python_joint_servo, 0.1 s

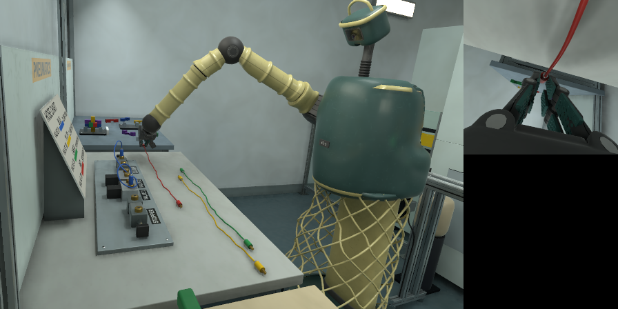R joints 120 8 -15 82 -71 -49 -47, 833 -630 78, 0 -83 -55, 100 -1 2, 14. Torso joints 630. Camera 1125 1015 448, -43 -87 -24, -90 42 10
arm.servo_j([2.101, 0.142, -0.258, 1.436, -1.238, -0.858, -0.825])
arm.gripper.move(0.014)
torso.move(0.630)

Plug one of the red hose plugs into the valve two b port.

arm.servo_j([2.183, 0.171, -0.220, 1.445, -1.151, -0.888, -0.834])
arm.gripper.move(0.000)
